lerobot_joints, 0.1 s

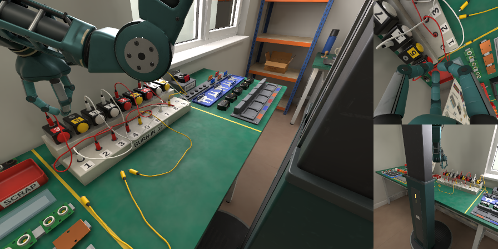R joints -36 20 92 -43 -109 -96, 451 185 208, 5 2 -100, -48 88 0, 10, tips 0 -14 151, 11 6 150, -11 6 150. Torso joints 830. Base. Camera -44 304 442, 48 -66 -58, -80 -59 2
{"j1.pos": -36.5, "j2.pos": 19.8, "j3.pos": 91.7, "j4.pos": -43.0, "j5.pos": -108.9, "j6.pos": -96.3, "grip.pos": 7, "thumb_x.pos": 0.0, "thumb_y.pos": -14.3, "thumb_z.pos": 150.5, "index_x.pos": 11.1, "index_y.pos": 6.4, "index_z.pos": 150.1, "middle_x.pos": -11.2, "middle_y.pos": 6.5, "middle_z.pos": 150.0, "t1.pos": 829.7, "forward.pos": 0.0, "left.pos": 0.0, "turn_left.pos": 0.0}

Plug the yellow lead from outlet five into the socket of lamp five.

{"j1.pos": -38.2, "j2.pos": 9.3, "j3.pos": 103.4, "j4.pos": -41.9, "j5.pos": -110.1, "j6.pos": -88.3, "grip.pos": 11, "thumb_x.pos": 0.0, "thumb_y.pos": -18.1, "thumb_z.pos": 152.2, "index_x.pos": 15.5, "index_y.pos": 8.6, "index_z.pos": 152.2, "middle_x.pos": -15.1, "middle_y.pos": 8.6, "middle_z.pos": 152.2, "t1.pos": 829.7, "forward.pos": -0.1, "left.pos": 0.0, "turn_left.pos": 0.0}
